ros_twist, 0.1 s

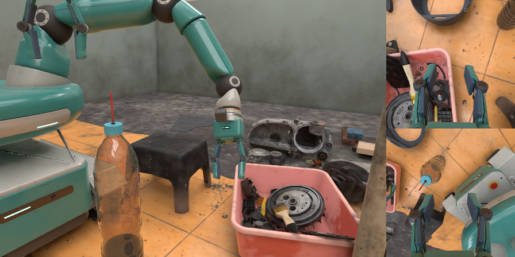R 423 -2 492, 0 0 -100, -70 -71 0, 58. L 594 294 210, 27 -46 -85, -95 -26 -17, 48. Camera 851 -244 487, -54 80 -27, 83 56 1

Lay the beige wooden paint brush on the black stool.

right_twist: {linear: {x: 0.000, y: 0.000, z: 0.000}, angular: {x: 0.00, y: 0.00, z: 0.00}}
right_gripper: {position: 0.058}
left_twist: {linear: {x: 0.100, y: 0.139, z: -0.043}, angular: {x: 0.40, y: -0.22, z: 0.54}}
left_gripper: {position: 0.048}
